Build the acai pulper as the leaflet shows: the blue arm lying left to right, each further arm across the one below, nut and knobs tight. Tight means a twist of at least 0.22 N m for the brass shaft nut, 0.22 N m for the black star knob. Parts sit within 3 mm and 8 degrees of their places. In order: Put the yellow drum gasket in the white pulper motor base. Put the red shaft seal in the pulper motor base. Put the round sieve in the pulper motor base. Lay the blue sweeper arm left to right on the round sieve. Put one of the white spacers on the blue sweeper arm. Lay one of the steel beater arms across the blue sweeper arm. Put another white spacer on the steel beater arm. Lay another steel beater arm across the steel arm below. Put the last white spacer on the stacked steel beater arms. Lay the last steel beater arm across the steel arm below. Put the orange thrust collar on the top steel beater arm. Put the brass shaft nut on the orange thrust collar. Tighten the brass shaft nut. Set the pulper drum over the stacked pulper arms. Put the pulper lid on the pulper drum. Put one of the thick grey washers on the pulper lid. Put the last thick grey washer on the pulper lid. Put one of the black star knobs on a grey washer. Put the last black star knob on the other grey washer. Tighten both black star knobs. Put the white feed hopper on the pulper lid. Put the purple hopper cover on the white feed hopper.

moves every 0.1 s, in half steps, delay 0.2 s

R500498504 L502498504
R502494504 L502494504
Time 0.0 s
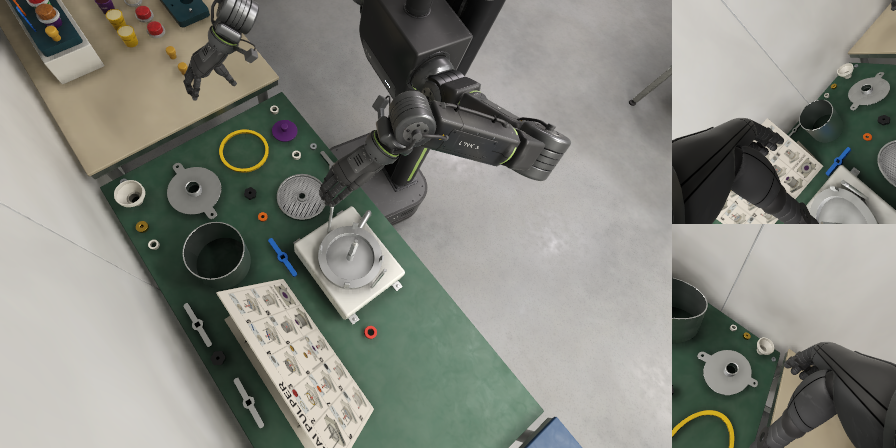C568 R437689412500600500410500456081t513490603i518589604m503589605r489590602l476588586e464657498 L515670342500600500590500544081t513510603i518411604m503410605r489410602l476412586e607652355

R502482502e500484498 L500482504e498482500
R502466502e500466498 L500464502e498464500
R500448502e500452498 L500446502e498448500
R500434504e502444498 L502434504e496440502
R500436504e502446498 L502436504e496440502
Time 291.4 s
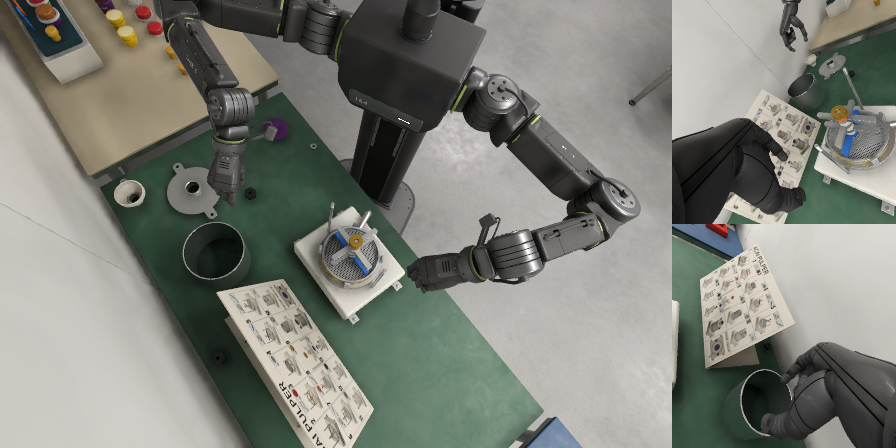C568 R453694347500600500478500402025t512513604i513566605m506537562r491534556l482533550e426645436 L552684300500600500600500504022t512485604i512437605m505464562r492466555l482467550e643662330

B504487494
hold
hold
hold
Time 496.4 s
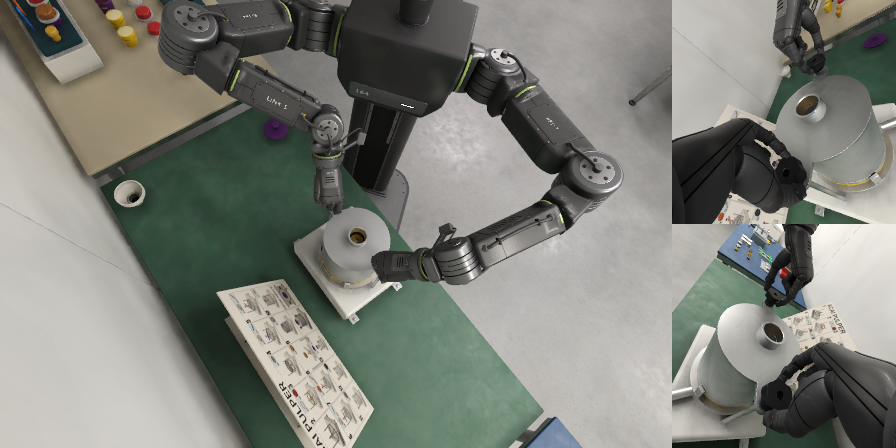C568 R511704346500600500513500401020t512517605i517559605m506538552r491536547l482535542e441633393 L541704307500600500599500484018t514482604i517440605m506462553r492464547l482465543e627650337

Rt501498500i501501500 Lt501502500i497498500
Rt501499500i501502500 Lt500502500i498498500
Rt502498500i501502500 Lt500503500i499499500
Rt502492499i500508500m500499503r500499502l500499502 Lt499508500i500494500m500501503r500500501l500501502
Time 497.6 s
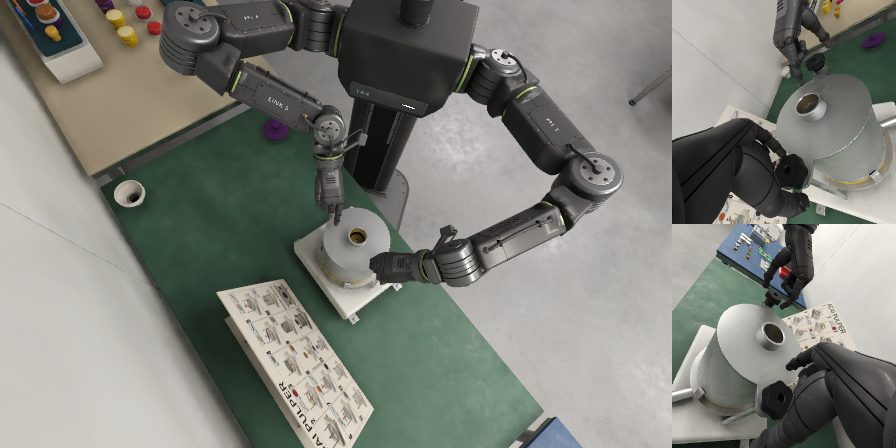C568 R511704346500600501513501401060t513490603i513589604m506537562r492535553l482533549e441633393 L541704306500600500599500483030t513490604i512431605m506464562r492466554l483467549e627650337

Ll500500501
Lm500500501
Rr500499501
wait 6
R498490502500502500500 L502492504
R494472503500504500500 L504472504
R478458506498506500500 L517452507500498500500
R445462513498510500500 L541436510500494500500
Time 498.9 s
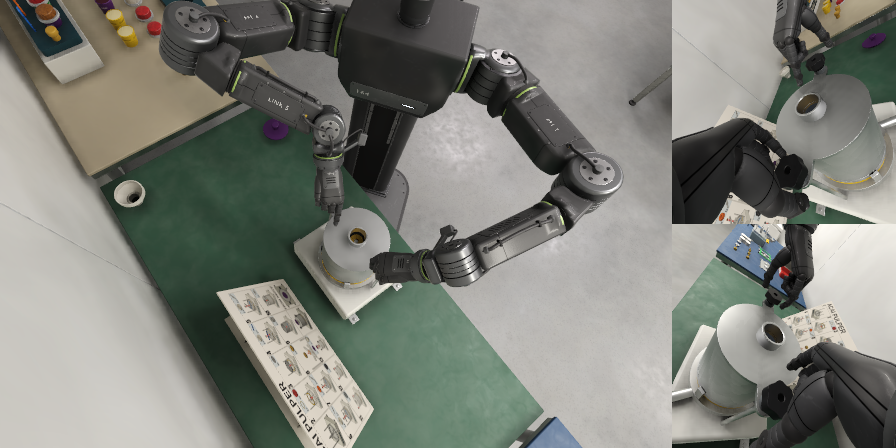C568 R511704346500600501512501401061t513490603i513589604m506537562r492534555l482533550e441633393 L541703306500600500599500483030t513490604i512431605m506464563r492466556l482467550e627650337

R409478520500512500500 L570432516500488500500
R386504524500512500500e431532603 L592440518500476500500e583480551
R378522525500512500500e433546608 L604450521502466500500e594486564
R376536525500512500500e438564610 L612462522502458500500
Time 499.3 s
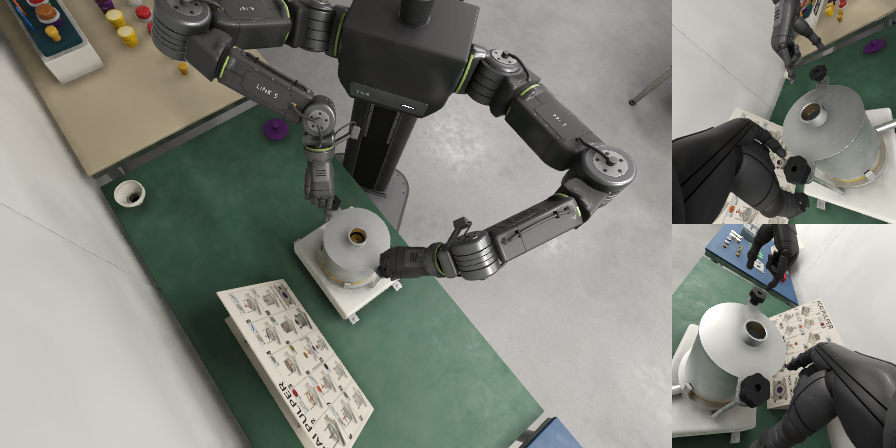C568 R501698348500600500506500400061t513490603i513589604m506537562r492534555l482533550e432633407 L549693308500600500599500487030t513490604i512431605m506464563r492466556l482467550e637647343

R376540525500512502500e446578611 L612468522502458500500
R376542525500512502500e458586610 L604474521502460500500
R376542525500514502500e470584609 L584480517502468498500
R374542523500514502500 L551488511502480498500
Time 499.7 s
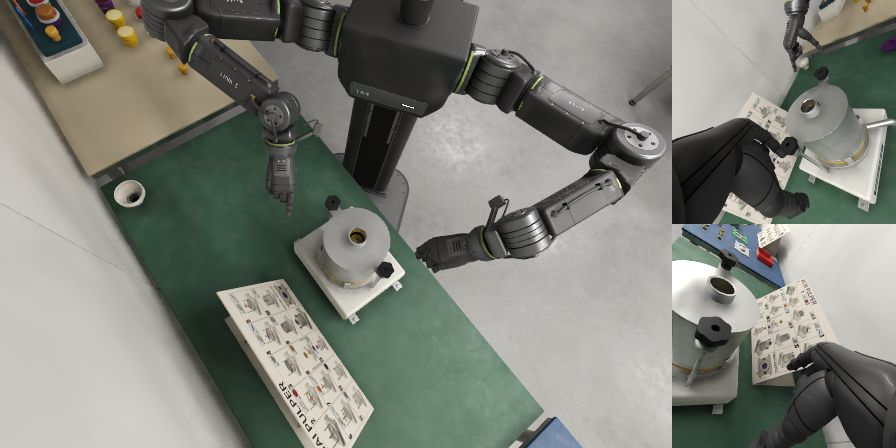C568 R482703351501600500500500400061t513490603i513589604m506537562r492534555l482533550e424642421 L565687311499600500600501508030t513490604i512431605m506464563r492466556l482467550e650646353

R374542523502514502500
R374542523502512502500
R374540525500512500500
R376540525500514500500
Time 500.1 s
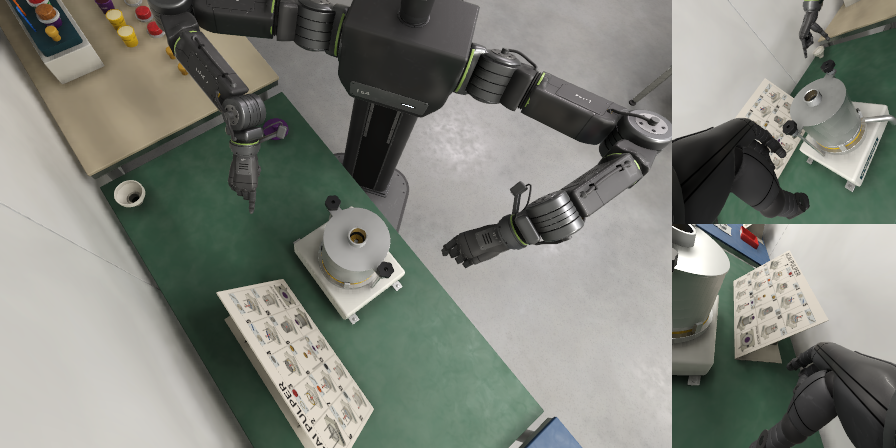C568 R461710355500600500493500400061t513490603i513589604m506537562r492534555l482533550e420655440 L576684313500600500598500522030t513490604i512431605m506464563r492466556l482467550e657649361

R376540527500514502500
R376540525500514502500
R376540525500512502500
R376540523498512502500
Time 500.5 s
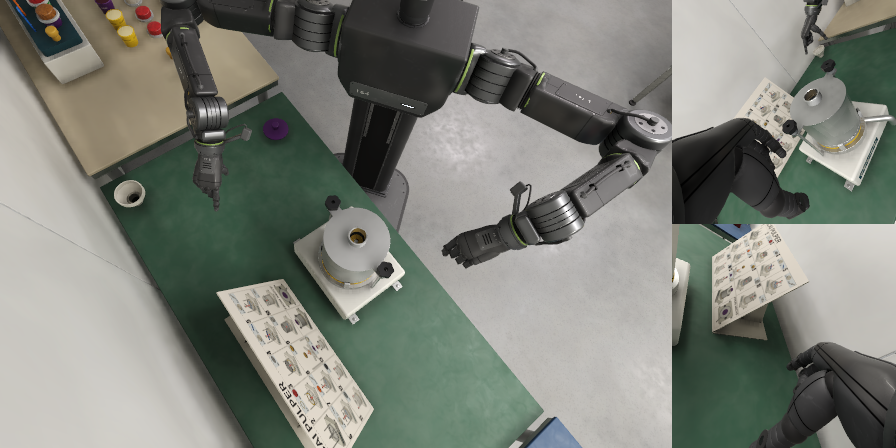C568 R439717358501600500485501401061t513490603i513589604m506537562r492534555l482533550e421662453 L576684313500600500597500522030t513490604i512431605m506464563r492466556l482467550e657648361

R378540523498512502500
R376538525500514502500
R376538525500514502500
R376538525500514502500
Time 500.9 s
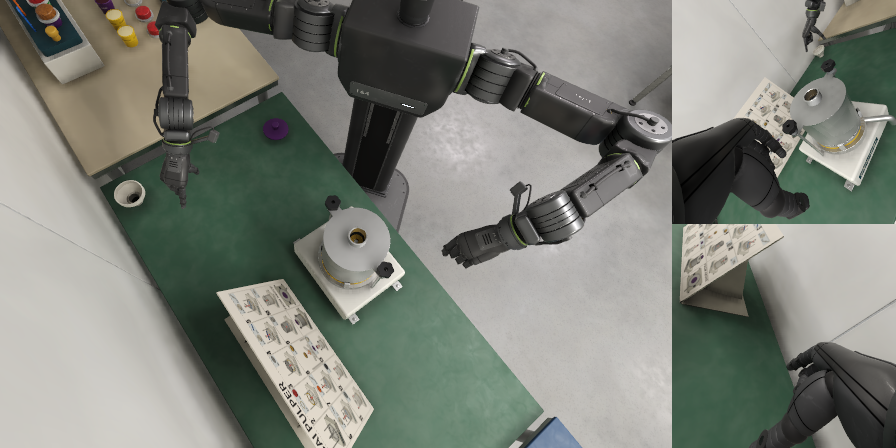C568 R415725363500600500478500403061t513490603i513589604m506537562r492534555l482533550e422664459 L576684313500600500597500522030t513490604i512431605m506464563r492466556l482467550e657648361

R378540523500514502500
R378540523500512502500
R378540523500512502500
R379540521498512502500
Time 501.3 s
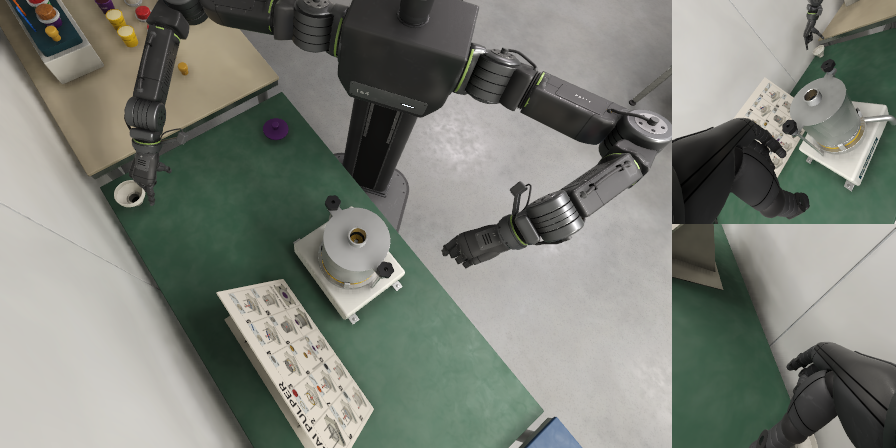C568 R393732367501600501470501405061t513490603i513589604m506537562r492534555l482533550e422664455 L576684313500600500597500522030t513490604i512431605m506464563r492466556l482467550e657648361

R389542518498512502500
R411546514498512502500
R439542510
R468528505500506502500
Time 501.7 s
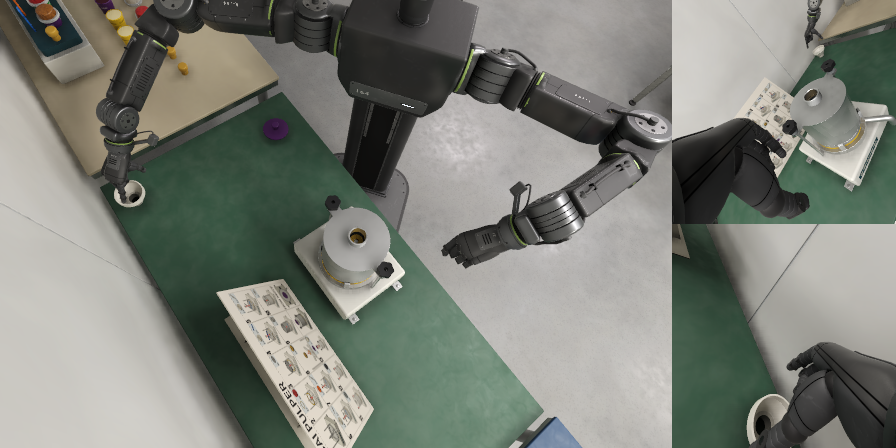C568 R373740371501600500463500407061t513490603i513589604m506537562r492534555l482533550e420664445 L576684313500600500597500522030t513490604i512431605m506464563r492466556l482467550e657648361

hold
hold
hold
hold
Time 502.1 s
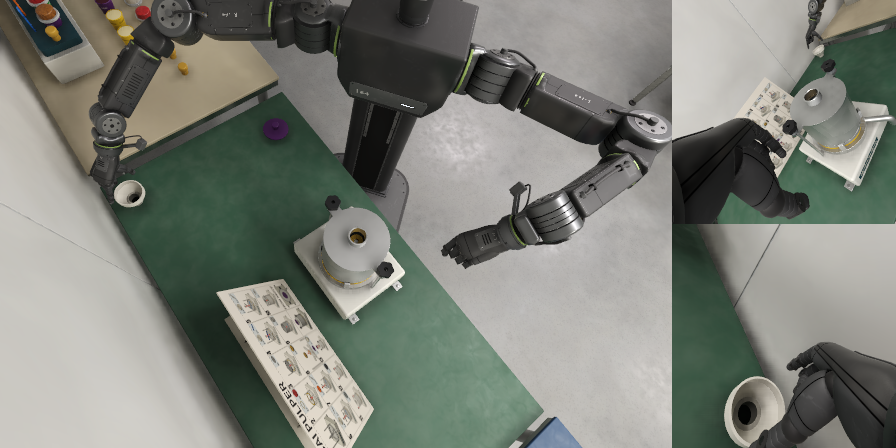C568 R367745372500600500460500408061t513490603i513589604m506537562r492534555l482533550e420666441 L576684313500600500597500522030t513490604i512431605m506464563r492466556l482467550e657648361

hold
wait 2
R504496500
hold
hold
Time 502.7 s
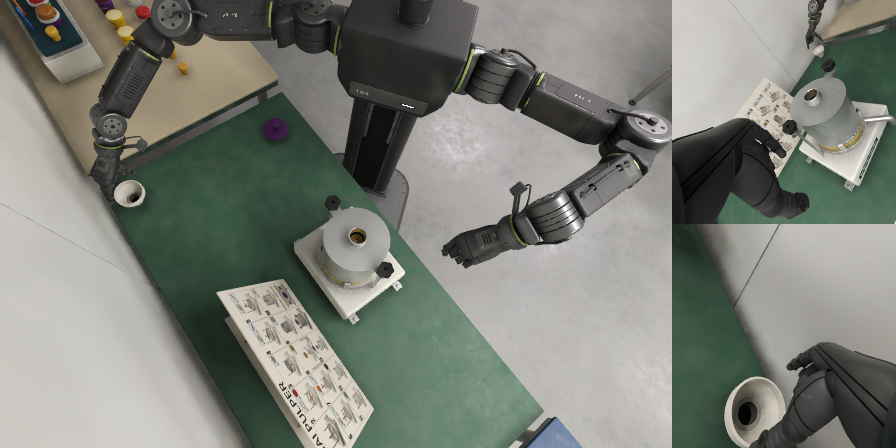C568 R367745371500600500460500408061t513490603i513589604m506537562r492534555l482533550e420666441 L576684313500600500597500522030t513490604i512431605m506464563r492466556l482467550e657648361

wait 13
Rt500501501i505504499
Rt499494498i506507497
Ri505507497
Ri502507497
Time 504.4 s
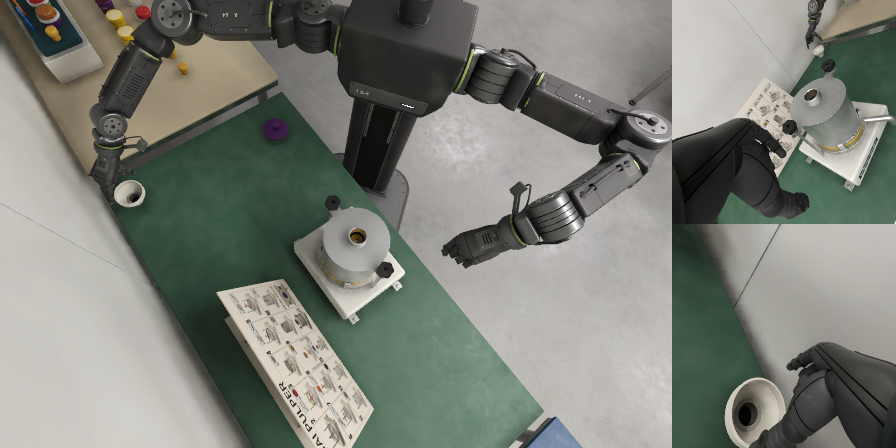C568 R367744371500600500460500408062t513489603i515591603m506537562r492534555l482533550e420666441 L576684313500600500597500522030t513490604i512431605m506464563r492466556l482467550e657648361

Rt500498499
hold
hold
hold
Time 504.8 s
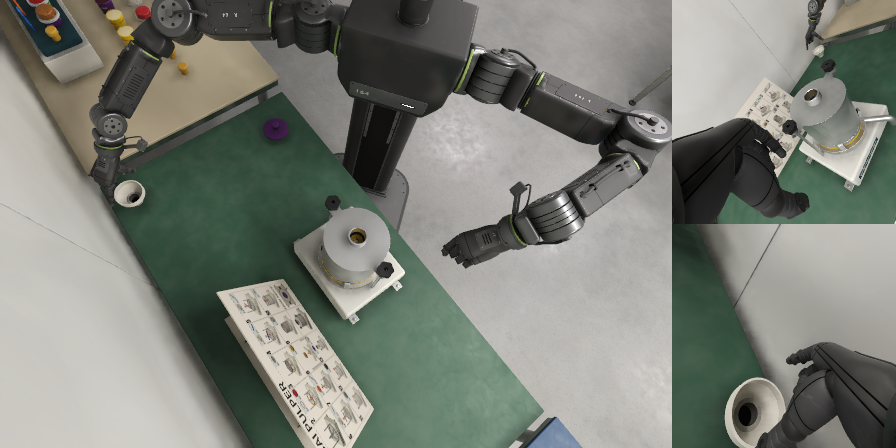C568 R367744371500600500460500408071t512484601i518597601m506537562r492534555l482533550e420666441 L576684313500600500597500522030t513490604i512431605m506464563r492466556l482467550e657648361

hold
R502508504
R501520506
R501532506
R500536504
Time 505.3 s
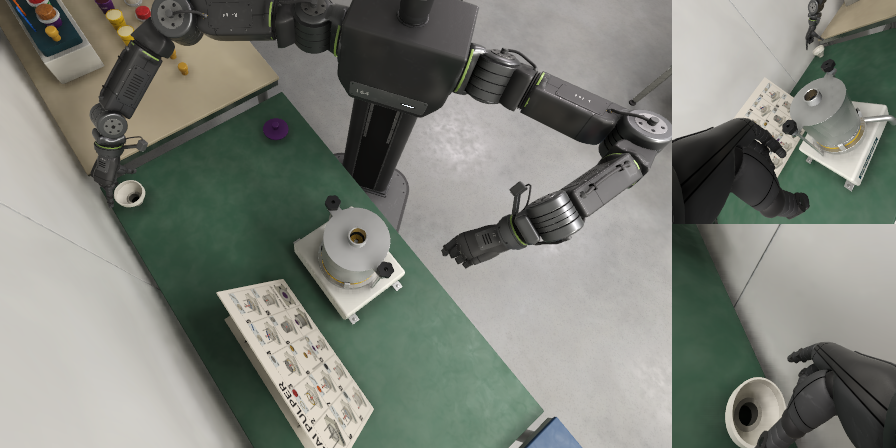C568 R367746371500600500460500408071t512484601i519598600m506537562r492534555l482533550e420666440 L576684313500600500597500522030t513490604i512431605m506464563r492466556l482467550e657648361

R500536504
R500534502
R500530502
R502524502
